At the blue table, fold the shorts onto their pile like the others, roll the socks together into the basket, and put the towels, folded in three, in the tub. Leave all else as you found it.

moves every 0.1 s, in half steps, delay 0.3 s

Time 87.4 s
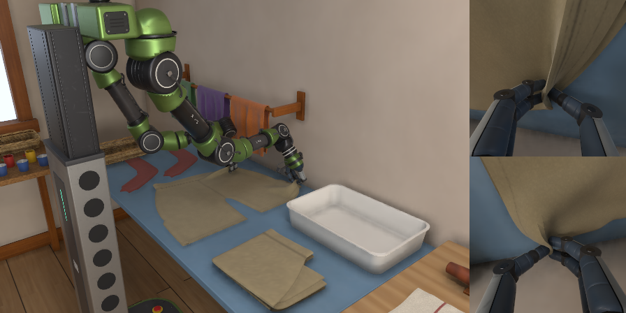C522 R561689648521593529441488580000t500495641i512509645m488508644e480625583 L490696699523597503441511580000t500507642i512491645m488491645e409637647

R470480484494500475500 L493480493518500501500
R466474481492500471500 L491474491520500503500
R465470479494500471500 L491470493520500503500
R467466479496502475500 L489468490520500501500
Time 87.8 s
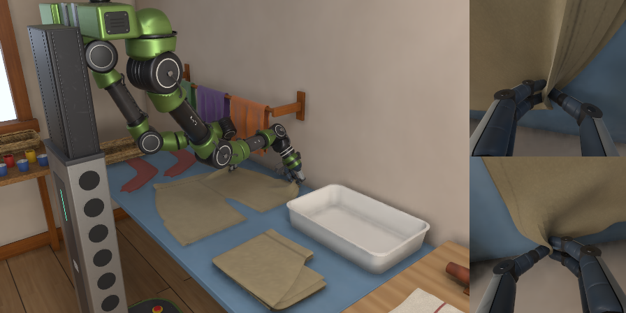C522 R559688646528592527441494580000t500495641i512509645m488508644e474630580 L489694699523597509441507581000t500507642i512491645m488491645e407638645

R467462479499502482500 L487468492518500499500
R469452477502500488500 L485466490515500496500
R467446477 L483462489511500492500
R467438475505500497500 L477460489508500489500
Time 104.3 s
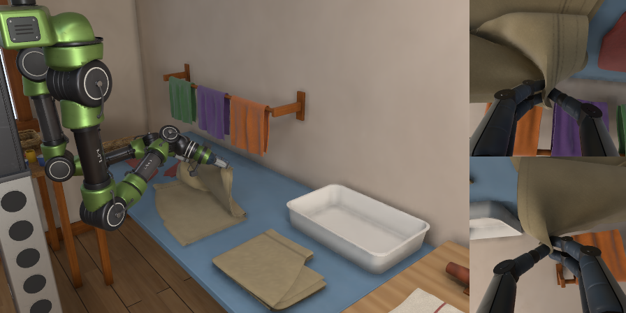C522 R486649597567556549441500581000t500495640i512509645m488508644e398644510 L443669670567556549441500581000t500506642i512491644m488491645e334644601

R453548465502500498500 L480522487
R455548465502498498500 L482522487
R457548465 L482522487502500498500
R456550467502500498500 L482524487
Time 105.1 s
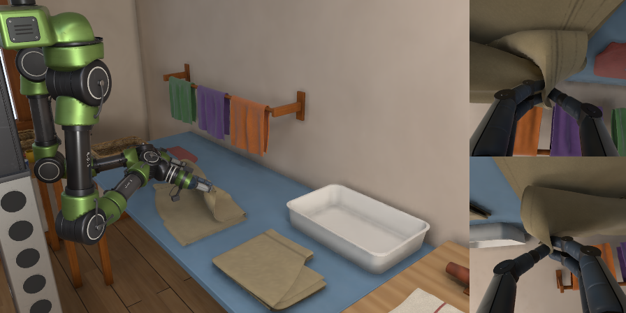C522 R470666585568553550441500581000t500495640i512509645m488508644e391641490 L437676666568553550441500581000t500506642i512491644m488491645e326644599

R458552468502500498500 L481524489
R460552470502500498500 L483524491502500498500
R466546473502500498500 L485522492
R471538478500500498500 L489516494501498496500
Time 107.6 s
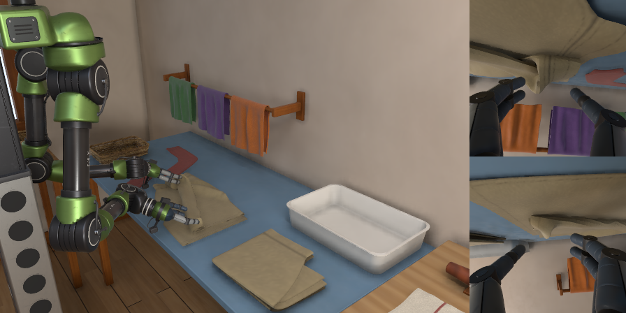C522 R452684571570550551441500581070t500456646i512543647m488543647e396636473 L426685660570550551441500581070t500545646i512457647m488457647e315642597

R473482474495500507500 L459484478497500506500
R477478476492500511500 L462480480492500511500
R479474479488500514500 L466474483490500515500
R481470481488500516500 L468472483488500516500
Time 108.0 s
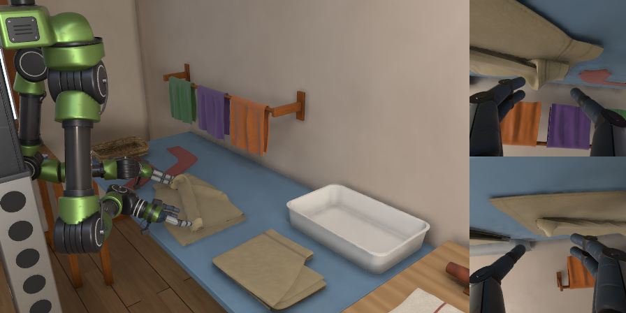C522 R446682565569551551441500581070t500456646i512543647m488543647e401633468 L418682655570551551441500581070t500545646i512457647m488457647e307640596

R484466484488500516500 L472468484488500516500
R486464486488500516500 L474466484488500516500
R490462488490500515500 L478464487488500516500
R493464493490500513500 L481464489490500515500
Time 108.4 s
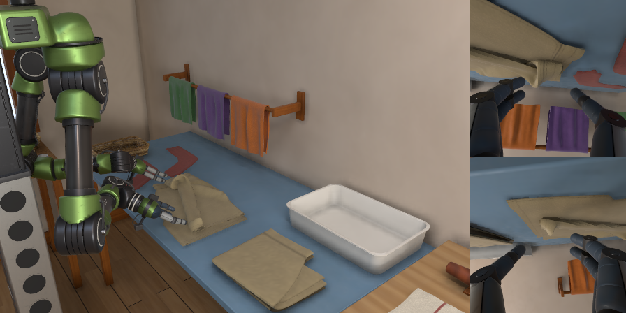C522 R443677562564561547441500581070t500456646i512543647m488543647e402631465 L413678652564560547441500581070t500545646i512457647m488457647e303639595

R497468495492500511500 L487470494492500511500
R498476498495500509500 L491476495495500509500
hold
R500494500498500502500
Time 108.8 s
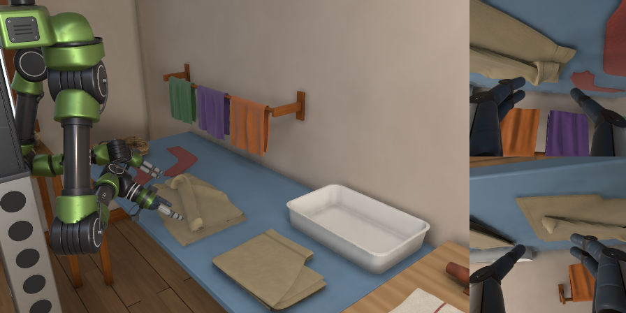C522 R441671560559569543441500581070t500456646i512543647m488543647e400631465 L409672650559569543441500581070t500545646i512457647m488457647e303639595

R500498500 L500498500
hold
hold
hold
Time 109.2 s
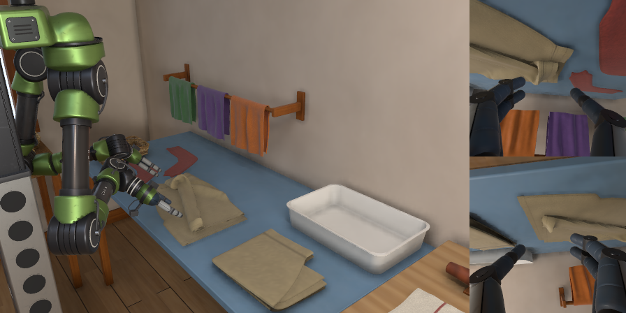C522 R441669560557571542441500581070t500456646i512543647m488543647e399631465 L409671650557571542441500581070t500545646i512457647m488457647e303639595

hold
R500500502 L500500502
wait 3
L498498500
R498490500e500490500 L498490500e500490498
R498474500e500476500 L498474500e500476498
R500456500e500460500 L500456500e500460500
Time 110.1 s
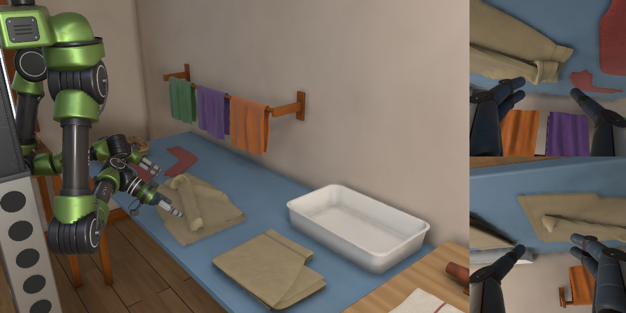C522 R442669560557571542441500581070t500456646i512543647m488543647e399632465 L409671650557571542441500581070t500545646i512457647m488457647e303639595

R500442500e500452500 L500442500e502452500
R500438500e500448500 L500438500e502448500
R498440500e500448500 L500442500e500448500
R498446500e500448500 L498446500e500448500
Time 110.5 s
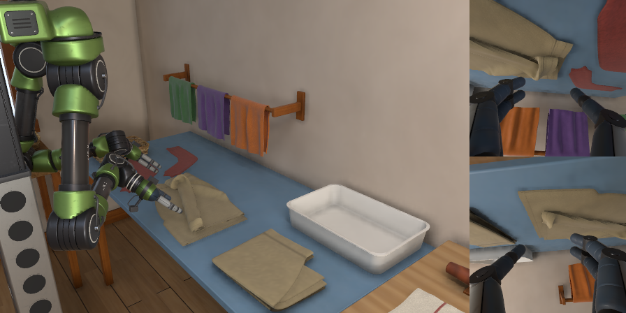C522 R442663560557571542441500581070t500456646i512543647m488543647e399626465 L409664650557571542441500581070t500545646i512457647m488457647e303633595

R500450500e500448500 L498450500e500448500
R500456500e500448500 L498456500e498448500
R500470500e500456500 L500470500e498456500
hold
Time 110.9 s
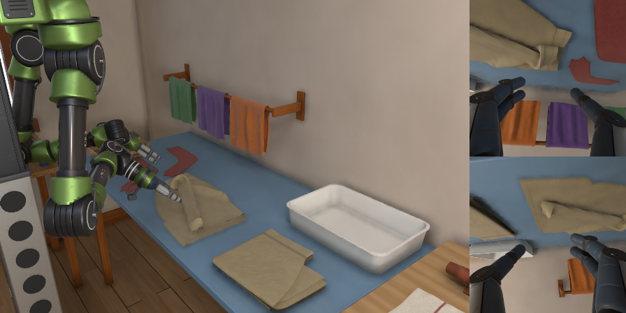C522 R442653560557571542441500581070t500456646i512543647m488543647e399617465 L409654650557571542441500581070t500545646i512457647m488457647e304624595

hold
hold
hold
hold
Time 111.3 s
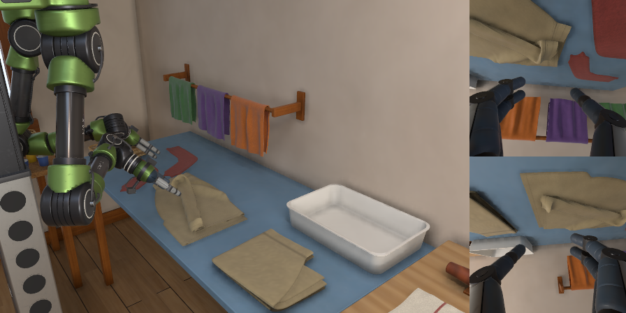C522 R442650560557571542441500581070t500456646i512543647m488543647e399612465 L409651650557571542441500581070t500545646i512457647m488457647e303619595

R512502516497500506500 L517502507495500503500
R525508534492500511500 L537506511490500511500
R542516559488500516500 L564516519485500518500
R554522573485498522500 L579524524480500523500
R561528580482498526500 L587530527478500525500
R562534576482498526500 L585534528478502527500
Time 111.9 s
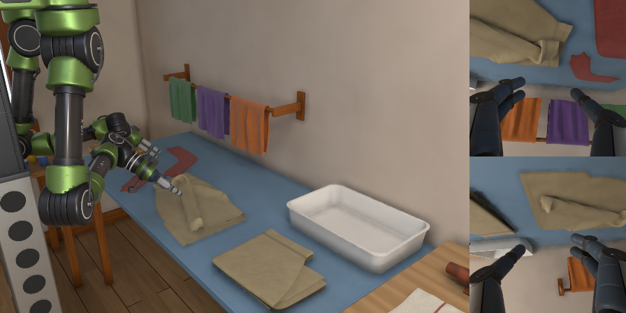C522 R444651563554574540441500581070t500456646i512543647m488543647e394615472 L412652651555574540441500581070t500545646i512457647m488457647e312621596

R556538571482498526500 L579538526478502527500
R551542566482498526500 L573540523478502527500
R548546560482498528500 L568544520478500527500
R545550555482498528500 L562546519480500527500
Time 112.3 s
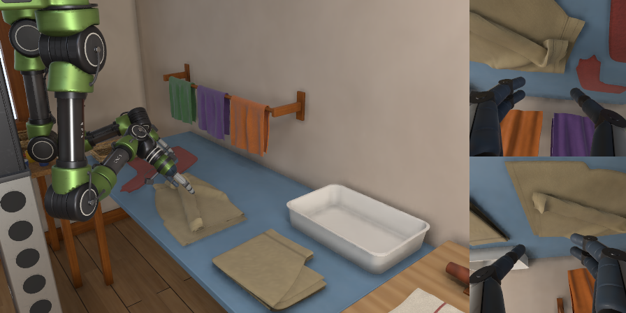C522 R454656577542585532440499580070t500456646i512543647m488543647e393622495 L427658656543585530441501581070t500545646i512457647m488457647e334624601

R541552550482498526500 L556550520480500527500
R538554546482498526500 L550552519480500527500
R534556541482498526500 L544554518478500527500
R531560537482498526500 L538556516478500525500
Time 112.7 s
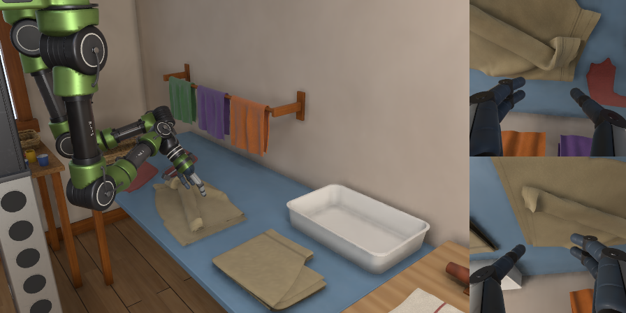C522 R462665587527594523439498579070t500456646i512543647m488543647e400624514 L438666659528594518441502581070t500545646i512457647m488457647e354622608

R528564530483498522500 L532560515483500522500
R525568526485498518500 L527564512488502516500
R519570521486500516500 L521566511492502513500
R516570516488500512500 L517564509494500511500
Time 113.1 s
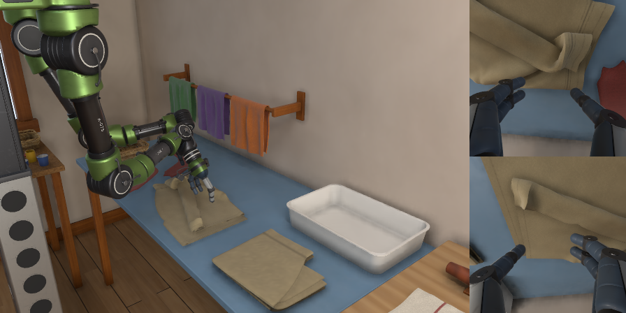C522 R468676594512599512439498579070t500456646i512543647m488543647e408622528 L446676662512599505441503581070t500545646i512457647m488457647e371616615

R511560510490500511500 L511554506497500508500
R505546505493500507500 L506542503497500506500
R496526497 L493524495
R485510490 L481510489
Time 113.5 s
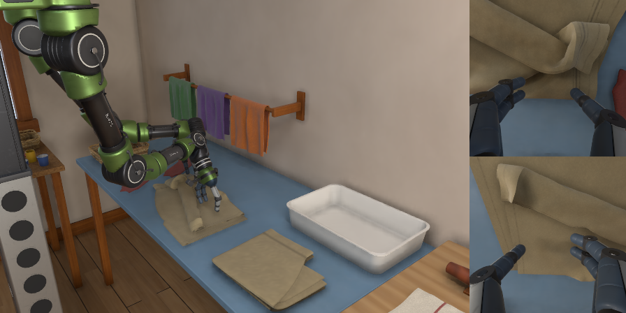C522 R472688598502600503438499579070t500456646i512543647m488543647e415619538 L450688664503600500441502581070t500545646i512457647m488457647e381609620

R471502480500500500500 L467502479
R462498472 L459498474500500500500
R458498470 L454500469
R458500470 L454500471
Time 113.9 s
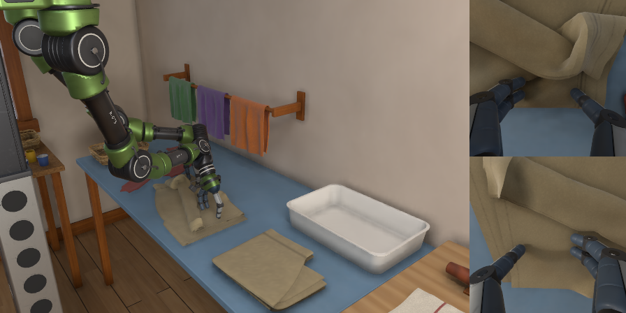C522 R471693597499600501439499579070t500456646i512543647m488543647e415619538 L449693664501600499441502581071t500545646i512457647m488457647e381610619

R460500470 L454502471
R460500470 L454500471
R460500470 L452500471
R458500470 L452500471
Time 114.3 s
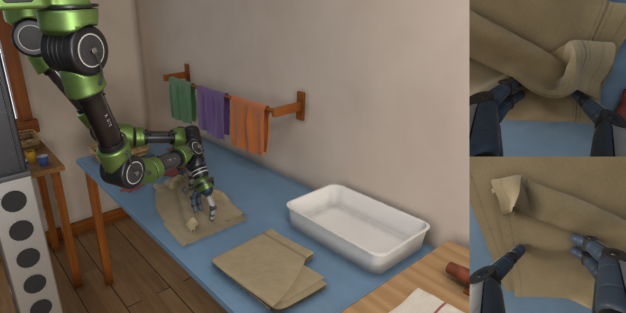C522 R464693593500600501439499579070t500456646i512543647m488543647e410622531 L441693659501600499441502581071t500545646i512457647m488457647e371615615

R458500470 L452502471
R460500470 L455502473
R473500478 L468502481
L483500489m500501500
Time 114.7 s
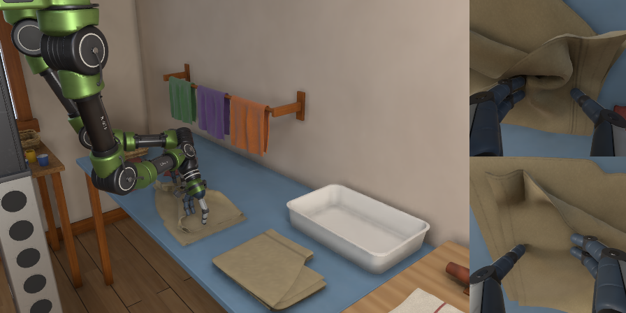C522 R457693587500600501438499579070t500456646i512543647m488543647e406623525 L433693654501600499441502581071t500545646i512457647m488457647e362619611

hold
R498500500
hold
Li500501500
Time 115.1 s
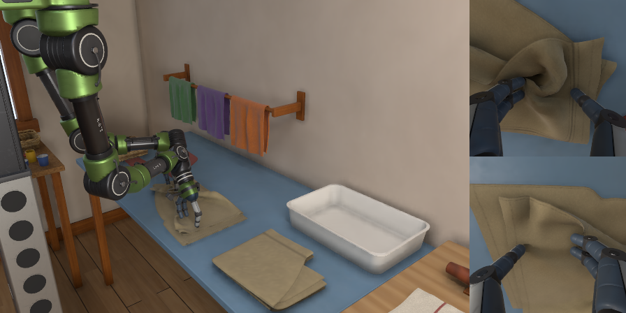C522 R453693584500600501439499579070t500456646i512543647m488543647e404624521 L428693651501600499441502581071t500545646i512457647m488456647e358621610

Lm500502500
R496498497
hold
hold
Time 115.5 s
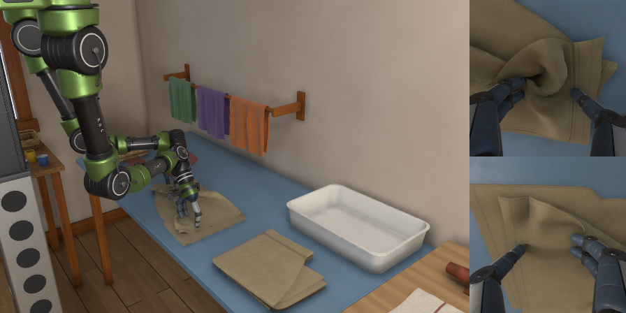C522 R453694584499600501439499579070t500456646i512543647m488543647e404624521 L429693651501600499441502581071t500545646i512457647m488456647e358621610

R498498500 Lm500502500
Li500501500
hold
Lm500502500
R498498498502500502500 L498498500498500498500
R499496496507500505500 L496498501493500495500
